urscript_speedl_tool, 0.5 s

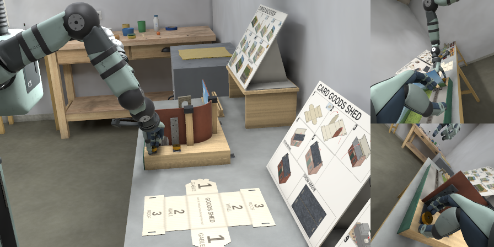R -129 525 1207, -3 99 11, 26 -10 96, 34, tips 13 16 105, 20 62 105, 5 62 105, -9 34 55. L -241 398 1422, -4 89 -44, -58 34 74, 39, tips 13 -13 105, 20 -65 106, 5 -65 106, -8 -34 56. Base. Camera 590, -2 35 94, 100 5 0

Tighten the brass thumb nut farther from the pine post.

speedl(in_tool([-0.001, 0.003, -0.001, 0.00, 0.00, 0.00]), a=5) # right
rq_move(186) # right
set_thumb([-0.002, 0.002, 0.002]) # right
set_index([0.000, -0.014, 0.000]) # right
set_middle([0.000, -0.016, 0.000]) # right
set_ring([0.000, 0.000, 0.000]) # right
speedl(in_tool([0.000, 0.000, 0.000, 0.00, 0.00, 0.00]), a=5) # left
rq_move(130) # left
set_thumb([0.000, 0.000, 0.000]) # left
set_index([0.000, 0.000, 0.000]) # left
set_middle([0.000, 0.000, 0.000]) # left
set_ring([0.000, 0.000, 0.000]) # left
set_base([0.000, 0.000, 0.000])
